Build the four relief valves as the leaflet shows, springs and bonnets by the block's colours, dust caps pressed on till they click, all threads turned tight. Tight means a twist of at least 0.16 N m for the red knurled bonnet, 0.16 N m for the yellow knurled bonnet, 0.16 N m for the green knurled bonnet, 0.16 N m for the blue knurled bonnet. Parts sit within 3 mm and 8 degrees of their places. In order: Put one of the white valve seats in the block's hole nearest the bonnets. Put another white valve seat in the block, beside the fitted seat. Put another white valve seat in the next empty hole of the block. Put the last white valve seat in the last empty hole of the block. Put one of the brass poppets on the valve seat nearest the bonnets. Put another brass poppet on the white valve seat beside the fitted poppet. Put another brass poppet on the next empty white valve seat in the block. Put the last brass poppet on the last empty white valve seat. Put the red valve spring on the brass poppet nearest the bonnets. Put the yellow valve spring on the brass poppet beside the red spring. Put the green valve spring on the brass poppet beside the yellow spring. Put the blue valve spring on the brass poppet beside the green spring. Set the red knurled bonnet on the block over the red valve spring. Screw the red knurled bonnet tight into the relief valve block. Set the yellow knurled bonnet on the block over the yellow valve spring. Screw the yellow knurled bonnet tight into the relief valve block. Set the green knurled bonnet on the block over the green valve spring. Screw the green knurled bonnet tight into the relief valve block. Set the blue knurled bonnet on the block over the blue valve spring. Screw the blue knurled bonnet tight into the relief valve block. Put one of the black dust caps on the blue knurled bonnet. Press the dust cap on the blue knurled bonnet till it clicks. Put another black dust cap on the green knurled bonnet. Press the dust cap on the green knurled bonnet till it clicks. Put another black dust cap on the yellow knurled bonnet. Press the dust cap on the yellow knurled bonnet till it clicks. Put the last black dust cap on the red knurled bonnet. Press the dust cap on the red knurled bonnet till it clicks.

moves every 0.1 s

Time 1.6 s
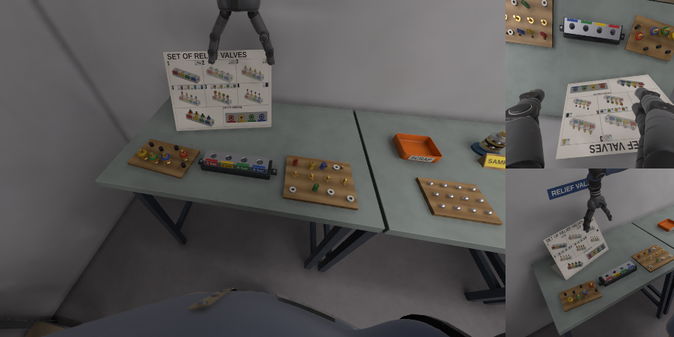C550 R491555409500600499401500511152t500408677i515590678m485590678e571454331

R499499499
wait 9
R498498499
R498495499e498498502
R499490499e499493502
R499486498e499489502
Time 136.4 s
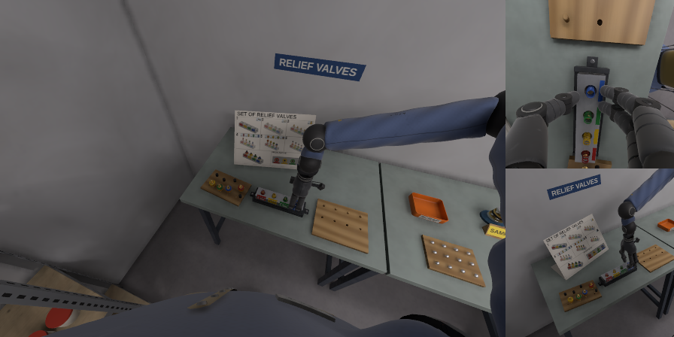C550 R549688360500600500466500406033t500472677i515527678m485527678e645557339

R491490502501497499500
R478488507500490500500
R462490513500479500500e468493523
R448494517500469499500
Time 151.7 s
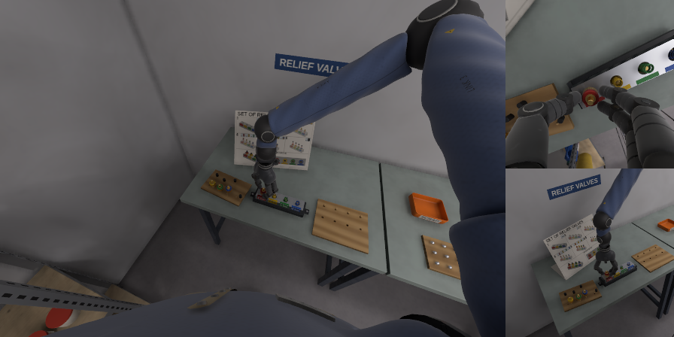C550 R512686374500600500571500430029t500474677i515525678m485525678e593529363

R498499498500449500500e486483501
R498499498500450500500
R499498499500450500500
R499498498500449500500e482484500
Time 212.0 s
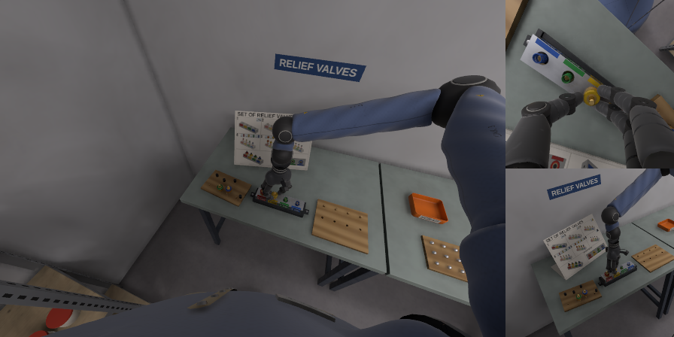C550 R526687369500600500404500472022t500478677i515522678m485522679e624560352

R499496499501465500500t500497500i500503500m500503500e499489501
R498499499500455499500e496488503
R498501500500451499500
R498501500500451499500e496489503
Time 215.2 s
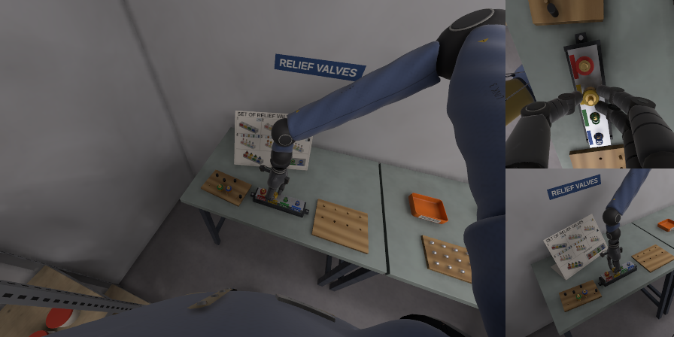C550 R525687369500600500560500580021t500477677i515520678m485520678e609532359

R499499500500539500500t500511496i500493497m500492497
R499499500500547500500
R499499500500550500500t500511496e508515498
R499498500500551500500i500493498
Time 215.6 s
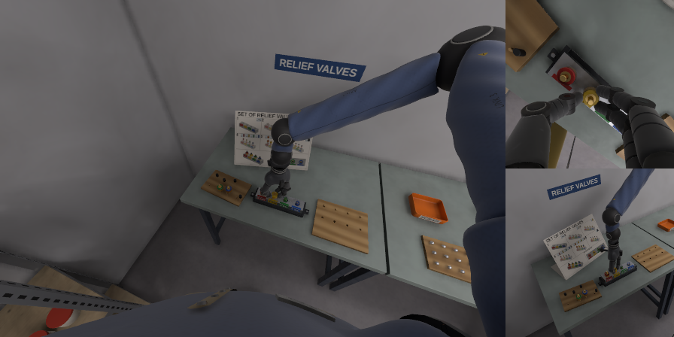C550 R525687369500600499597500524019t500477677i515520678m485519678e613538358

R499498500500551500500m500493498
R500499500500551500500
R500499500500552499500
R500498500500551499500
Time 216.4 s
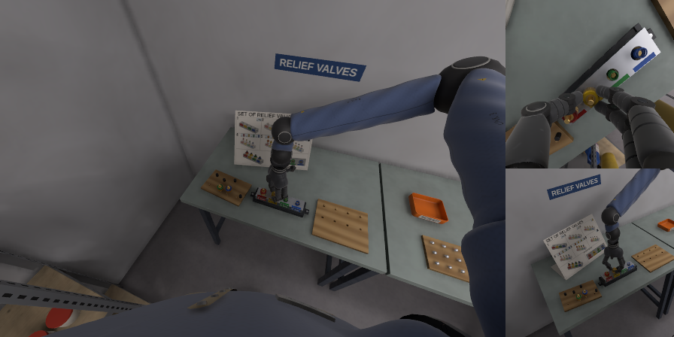C550 R525687369500600500532500405019t500478677i515519678m485519678e620551355

R501499500500549500500e505511497
R501499499500549500500
R501498499500548500500
R501498499500548500500
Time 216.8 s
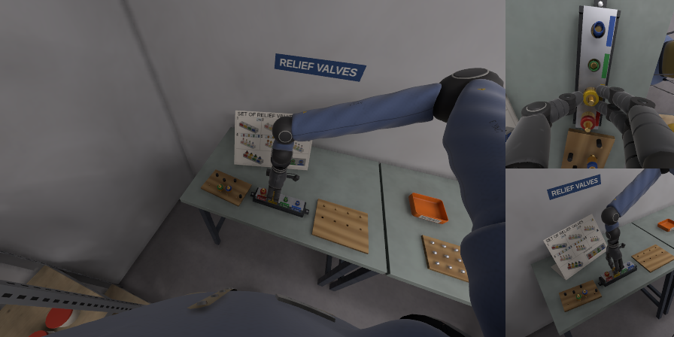C550 R525687369500600500461499408019t500478676i515520678m485520679e623556353

R501499499500549500500e506512496
R500499498500549499500
R500498498500548499500
R500499498500544500500m500490497e500497500
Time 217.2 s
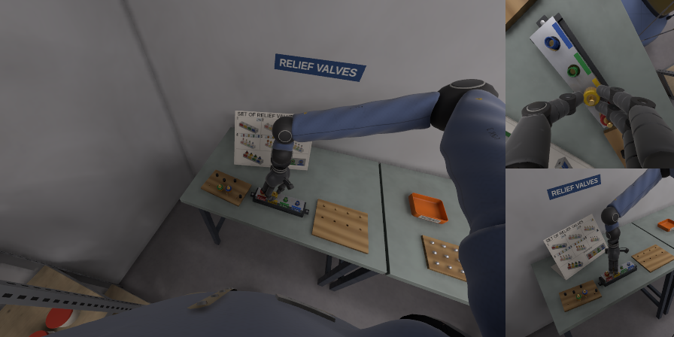C550 R526687369500600499410500456019t500479676i515520678m485520679e624562352

R500499498501537500500e498488502
R499498498500524500500
R499498499500510500500
hold
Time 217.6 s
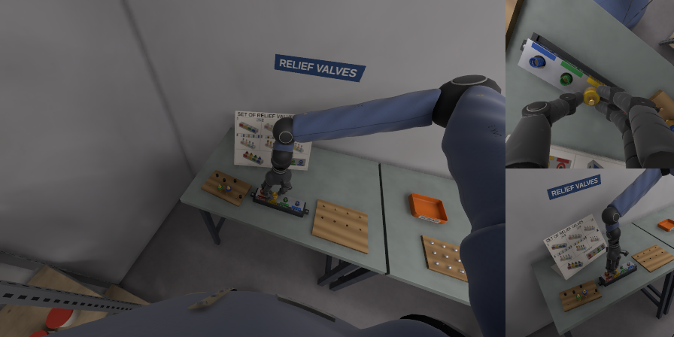C550 R526687369500600500401500484019t500479676i515521678m485520679e624560353

hold
R499497499t500506498i500494498m500493498
R499495499500497499500t500502499i500498499m500498499
R499494499500488499500t500499500i500501500m500501500
R499495499500477500500t500498500i500502500m500502500
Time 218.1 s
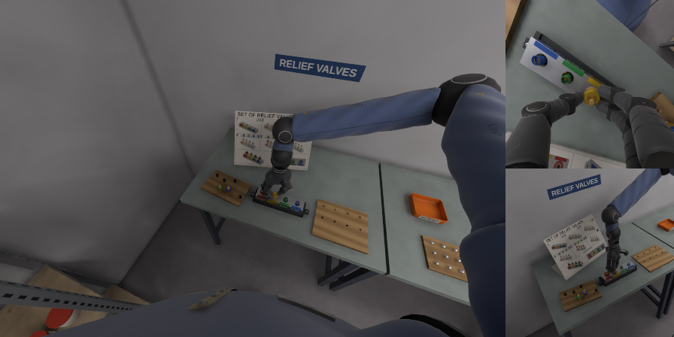C550 R526687369500600500403500477021t500478676i515522679m485522679e623559353

R498497499500465500500t500496500i500503500m500503500e497489502
R498500499500455499500
R498501500500450499500t500498500
R498501500500450500500m500502499e497490503
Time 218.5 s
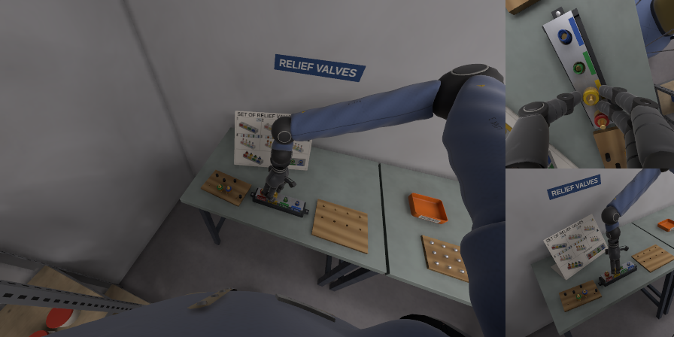C550 R525687369501600500434500425028t500475676i515525679m485524679e621554354

R499500500500451500500m500501499
R498499499500451500500t500499500e494486503
R498499499500450500500
R498499499500450500500
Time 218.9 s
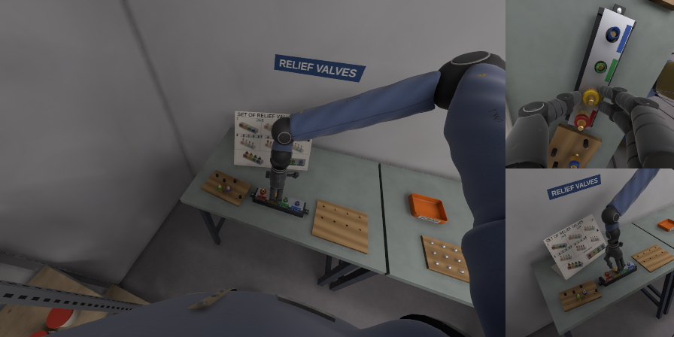C550 R525688369500600500501500400029t500474676i515525679m485525678e618548356

R498499499500450499500e493487503
R498496499500450500500m500499500
R498495498500450500500
R499496498500451500500e493482502
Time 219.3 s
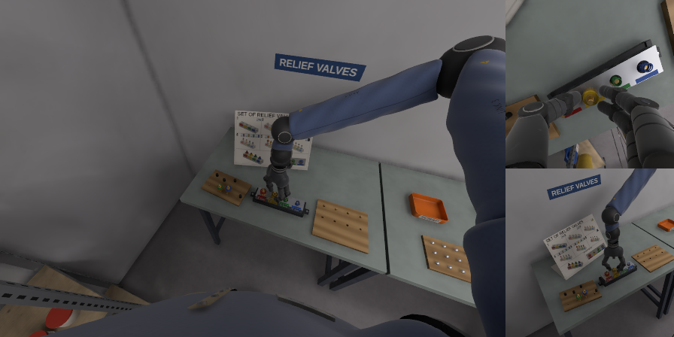C550 R525686369500600500568500427029t500474676i515525679m485525678e615541357

R499498498500451499500
R498498499500450500500
R498499498500450500500
R499499499500450500500e491486502
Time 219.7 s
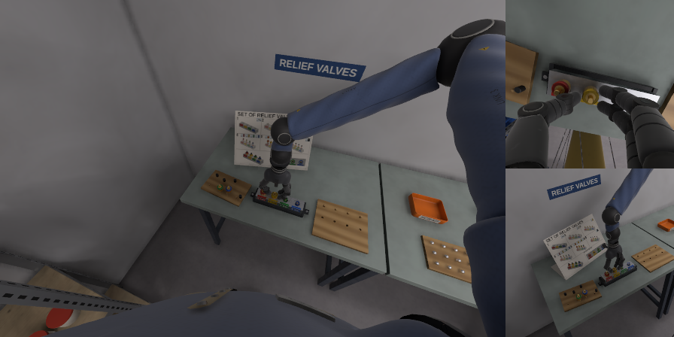C550 R525686369500600500600500492029t500474676i515525679m485524678e611535358

R499501499500450500500
R499501499500451500500
R499501498500451500500e488487502
R500500498500453500500e492491501
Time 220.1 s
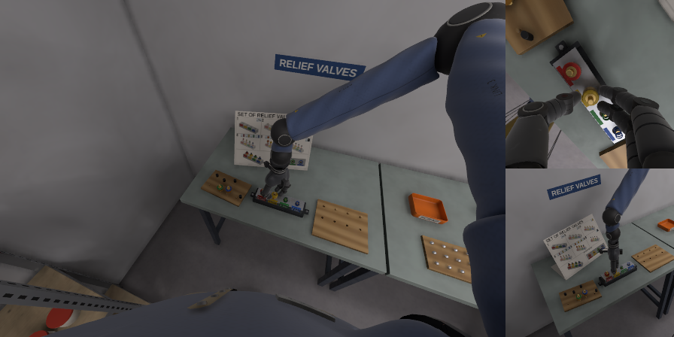C550 R525687369500600500579500561029t500474676i515525679m485524678e606529359

R500499499501460500500e504506499
R500499499500470500500e509509498
R500500499500484500500
R499499499
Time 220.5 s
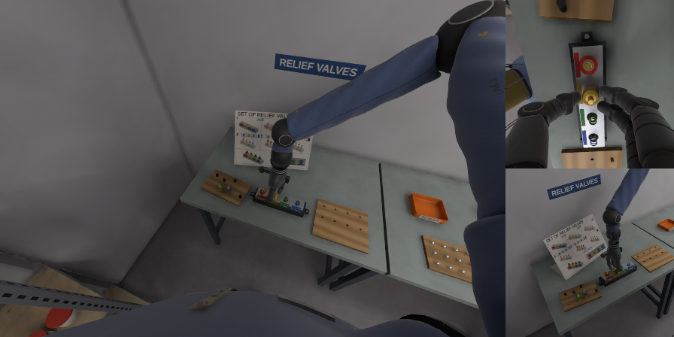C550 R525687369500600500545500589029t500474676i515525679m485524678e607529359

hold
hold
Rt500505500i500494499m500495500
R499498499500501500500
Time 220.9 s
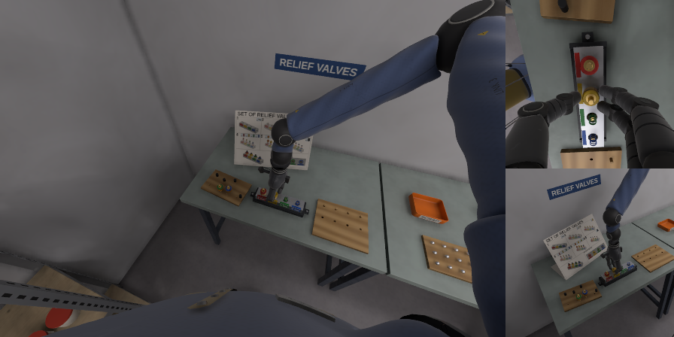C550 R525687368500600500545500589027t500475676i515524678m485524678e607529359

R499499499500503500500t500505500i500494500m500495500
R499499500500506500500t500499500i500499500m500495500
R499499500500516500500t500504499i500498499m500497499
R499499499500528500500t500508497i500495498m500495498
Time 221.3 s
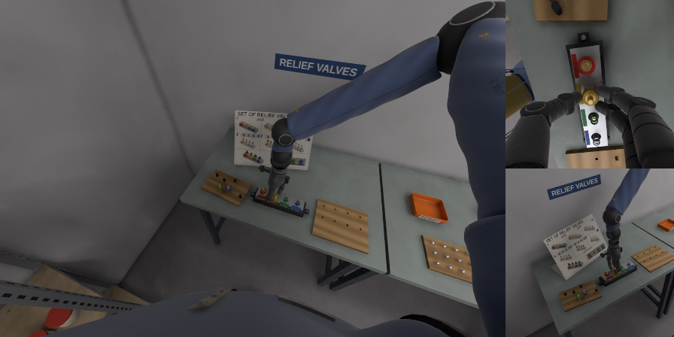C550 R525687369500600500555500583022t500476677i515521678m485520679e608530359

R498499499500540500500t500510497i500495498
R498499500500548500500t500511496i500494498m500494498
R499499500500550500500e509516498
R499499500500551500500i500493498m500493498
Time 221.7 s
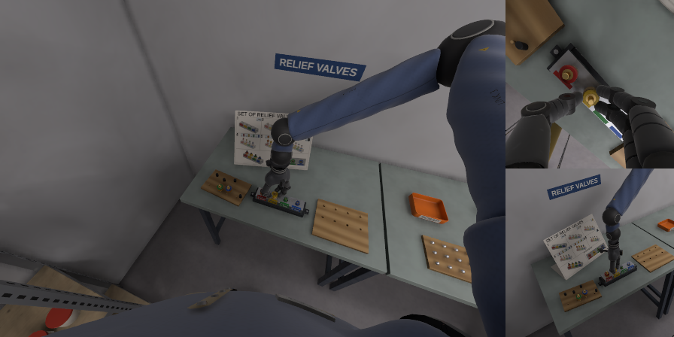C550 R525687369500600500595500532019t500478677i515520678m485519678e612537358

R499499501500551500500
R500499500500551500500
R500498500500551500500e508515497
R500499500500551500500
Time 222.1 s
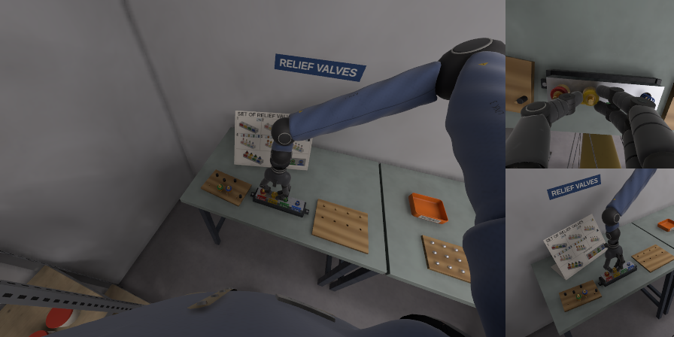C550 R525687369500600500591500459019t500477677i515520678m485519678e616544357

R500499500500550500500
R500499500500550500500
R501499500500549500500e507513497
R501498500501548499500
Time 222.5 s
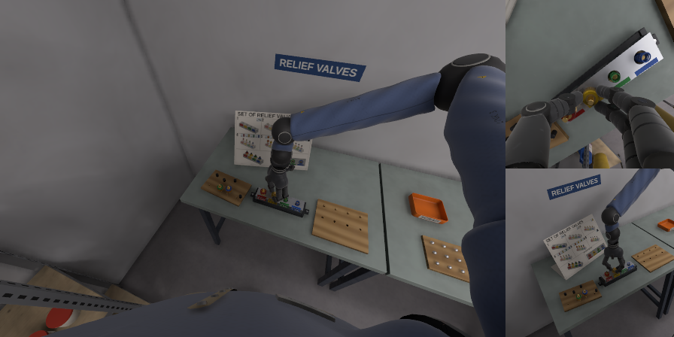C550 R525687369499600499539500408019t500478676i515520678m485519678e619550355

R501499499501548499500
R501499499500549500500e507514496
R501499499500549500500
R501499499500549500500
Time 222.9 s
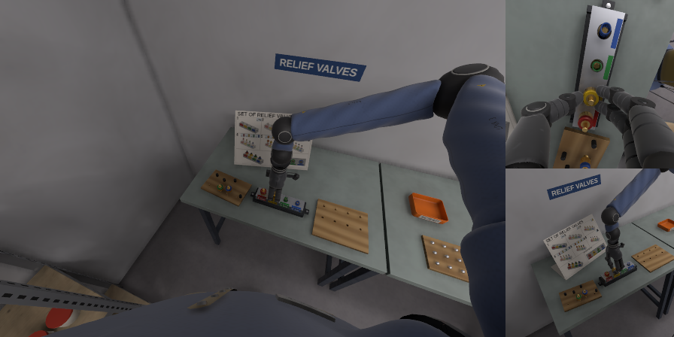C550 R525687369500600500470500405019t500478676i515520678m485520678e622555354

R501499499500549500500e506513496
R500499498500548500500
R500499498500548500500
R500499498500544500500e504509497
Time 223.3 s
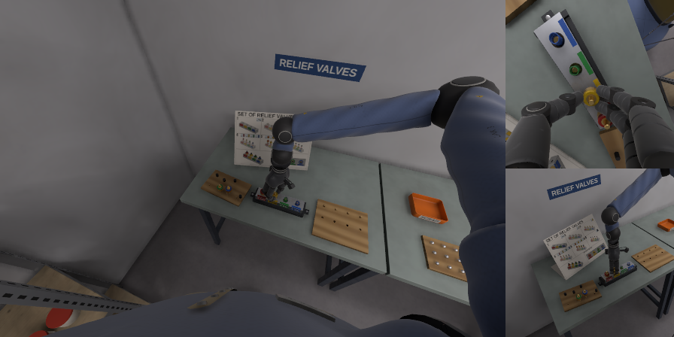C550 R526687369500600500414500449019t500478676i515520678m485520678e624561352

R500499498500537500500
R499499499500524500500e498496501
R499499499500510499500
R499498499501502499500
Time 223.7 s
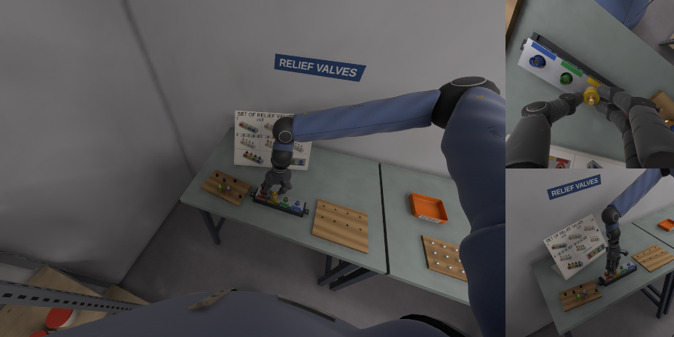C550 R526687369500600500401500484019t500479676i515521678m485520678e623560353

hold
R500499499500500500500m500492497
R500497499t500504499i500496499m500496499
R499495499500499500500t500499500i500501500m500500501
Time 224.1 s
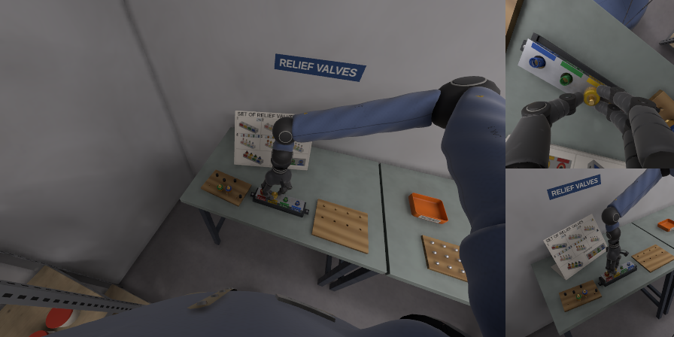C550 R526687369500600500401500484019t500479676i515521678m485521679e624560353

R499495499500492500500t500498500i500501500m500501500
R499496499500482500500t500497500i500502500m500502500
R499497499500469499500t500497500i500502500m500502499
R498499499500458499500t500498500m500502499e496490503
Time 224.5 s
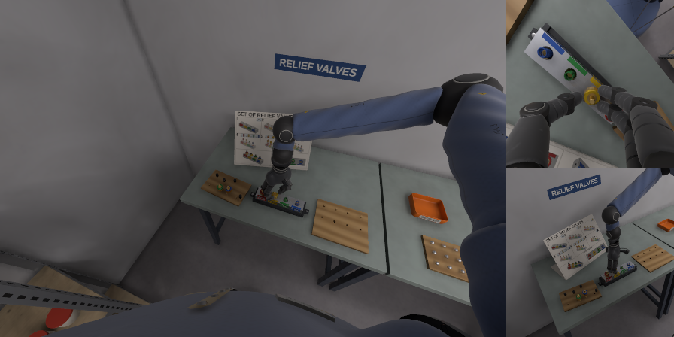C550 R526686369500600500409500459025t500476676i515524679m485523679e623558353

R497500500500452500500
R498501500500451500500m500502500
R499500500500451499500m500501500
R499501499500450499500t500499500e494485504
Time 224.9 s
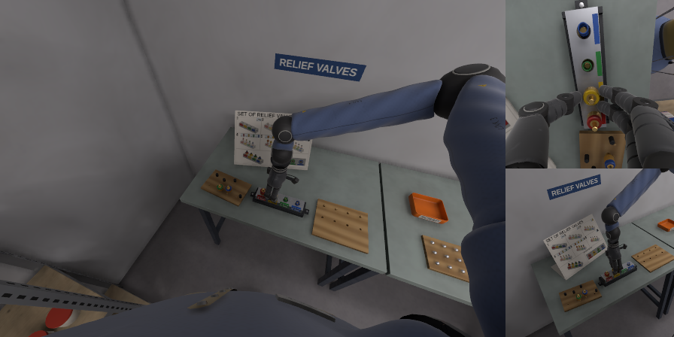C550 R525686369500600500458500409027t500475676i515525679m485525678e621554354

R498500499500450500500i500500499
R497499499500450500500
R498499498500450500500e493486503
R499497498500450500500
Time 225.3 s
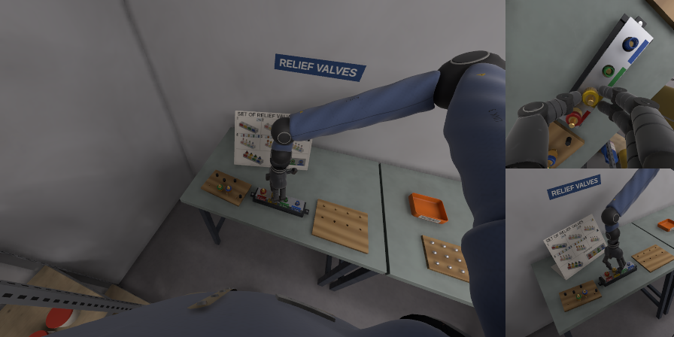C550 R525687369500600500530499405028t500474676i515524678m485525678e618548356

R498494499501450500500
R498496498500450500500
R498497499500450499500e491484503
R499498499500451499500
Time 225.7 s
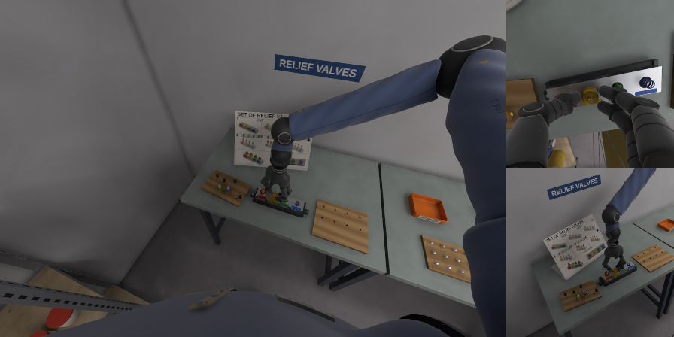C550 R525686369500600500587500450028t500474676i515524678m485525678e614541357

R499498498500451500500
R499499499500450500500e492486502
R499501498500450500500
R499501499500451500500
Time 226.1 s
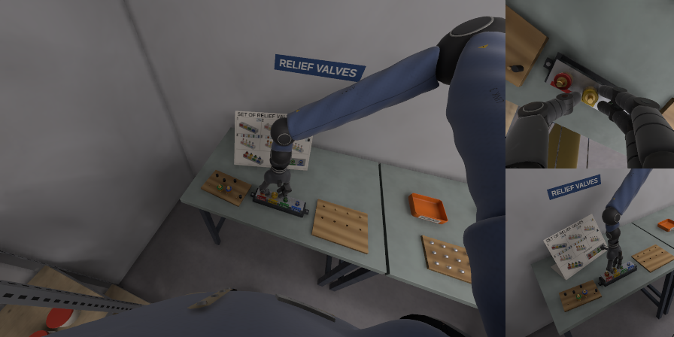C550 R525687369500600500598500521028t500474676i515524678m485525678e610534358

R499502498500450500500e490488502
R499501498500451499500
R499499499500457499500e501502500
R499499499500465500500e509510498
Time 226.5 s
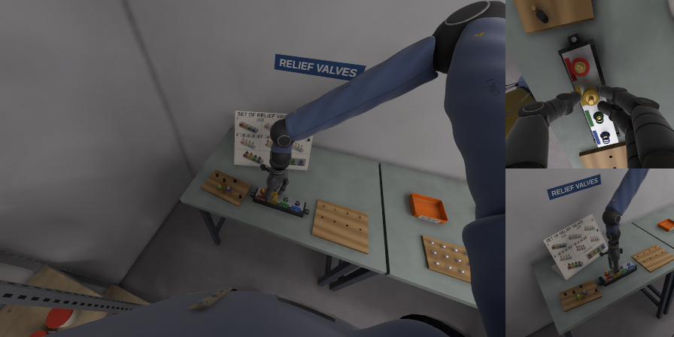C550 R525687369501600500561500579028t500474676i515524678m485525678e607530359

R500500499500479500500
R500499499500492500500
hold
hold
